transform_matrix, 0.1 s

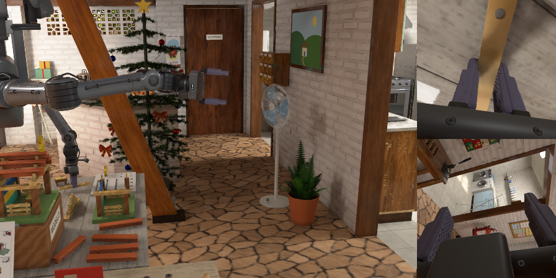R 754 -560 1499, 87 -49 -10, 3 -14 99, 94. L 299 518 842, 1 0 -100, 11 -99 0, 23. Base. Camera 131 -1899 1692, 37 89 -25, 92 -39 -1
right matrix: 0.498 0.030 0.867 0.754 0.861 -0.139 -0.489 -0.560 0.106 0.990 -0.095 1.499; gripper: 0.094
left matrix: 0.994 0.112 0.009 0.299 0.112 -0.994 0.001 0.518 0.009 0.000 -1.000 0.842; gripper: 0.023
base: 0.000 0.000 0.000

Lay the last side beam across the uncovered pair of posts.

right matrix: 0.498 0.030 0.867 0.754 0.861 -0.139 -0.489 -0.559 0.106 0.990 -0.095 1.499
left matrix: 0.998 0.069 0.001 0.313 0.069 -0.998 -0.003 0.499 0.000 0.003 -1.000 0.883; gripper: 0.000
